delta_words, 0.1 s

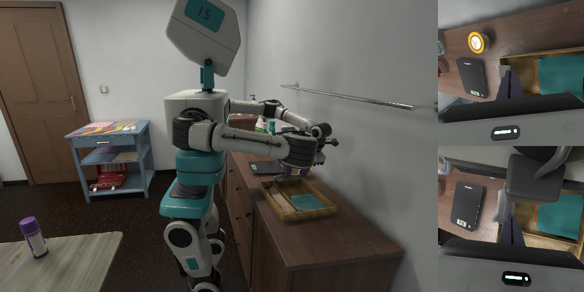R 325 485 895, 19 90 38, 19 35 -92, 2. L 406 487 912, -4 94 35, 18 35 -92, 4. Base. Camera 588, -1 35 94, 100 2 0

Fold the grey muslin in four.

R right 3 down 11 near 14 tipleft 1 close 2 L right 3 down 11 near 13 tipnear 1 close 4 B500500500
